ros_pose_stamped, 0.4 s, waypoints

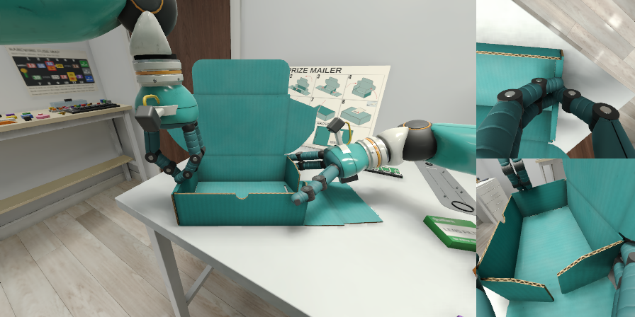R 499 -117 55, 11 93 -36, 97 -18 -16, 126, tips 0 -96 132, 12 78 145, -12 75 147. L 467 83 87, 0 -3 -100, 3 100 -3, 0, tips 0 5 144, 12 1 143, -12 -5 145. Base. Head -3 27. Camera 197 -5 252, 89 -5 -45, -5 -100 0
right_pose: {position: {x: 0.4989, y: -0.1175, z: 0.0547}, orientation: {x: -0.661, y: -0.490, z: -0.390, w: 0.413}}
right_gripper: {position: 0.1261}
right_thumb: {thumb_x: 0.0000, thumb_y: -0.0964, thumb_z: 0.1320}
right_index: {index_x: 0.0115, index_y: 0.0780, index_z: 0.1452}
right_middle: {middle_x: -0.0115, middle_y: 0.0751, middle_z: 0.1467}
left_pose: {position: {x: 0.4671, y: 0.0835, z: 0.0875}, orientation: {x: 0.013, y: 1.000, z: -0.015, w: 0.002}}
left_gripper: {position: 0.0000}
left_thumb: {thumb_x: 0.0000, thumb_y: 0.0045, thumb_z: 0.1437}
left_index: {index_x: 0.0115, index_y: 0.0009, index_z: 0.1430}
left_middle: {middle_x: -0.0115, middle_y: -0.0049, middle_z: 0.1454}
base: {forward: 0.0000, left: 0.0000, turn_left: 0.000}
head: {pan: -0.052, tilt: 0.471}

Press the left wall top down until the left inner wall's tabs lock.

right_pose: {position: {x: 0.5001, y: -0.1168, z: 0.0495}, orientation: {x: -0.657, y: -0.495, z: -0.397, w: 0.407}}
right_thumb: {thumb_x: 0.0000, thumb_y: -0.0873, thumb_z: 0.1390}
right_index: {index_x: 0.0115, index_y: 0.0750, index_z: 0.1452}
right_middle: {middle_x: -0.0115, middle_y: 0.0771, middle_z: 0.1434}
left_pose: {position: {x: 0.4661, y: 0.0853, z: 0.0692}, orientation: {x: 0.010, y: 1.000, z: -0.014, w: -0.003}}
left_gripper: {position: 0.0004}
left_thumb: {thumb_x: 0.0000, thumb_y: -0.0121, thumb_z: 0.1352}
left_index: {index_x: 0.0115, index_y: 0.0104, index_z: 0.1396}
left_middle: {middle_x: -0.0115, middle_y: 0.0076, middle_z: 0.1399}
